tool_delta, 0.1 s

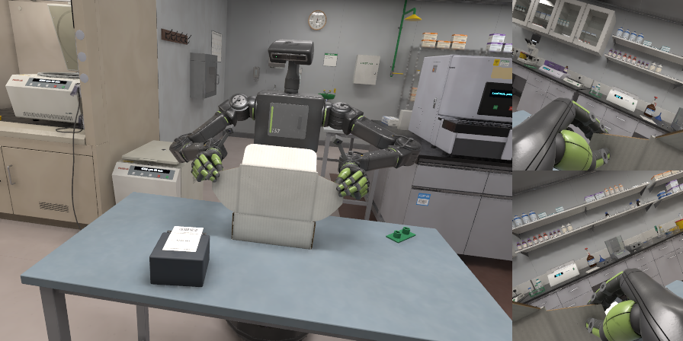R -86 304 842, 51 34 -79, -71 -36 -61, 8, tips 15 35 125, 24 59 126, 6 57 126, -10 40 66, -21 39 59. L 244 306 800, -68 34 -65, -54 37 75, 9, tips 15 -34 125, 25 -58 127, 6 -57 126, -10 -40 66, -22 -39 59. Base. Camera 1342, 2 31 95, 100 -7 0

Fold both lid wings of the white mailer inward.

R500500500500500500492t500501500i500500500m500494500r500500500l500500500 L500500501500500500491t500501500i499502499m500506499r500500500l501500500 B500500500
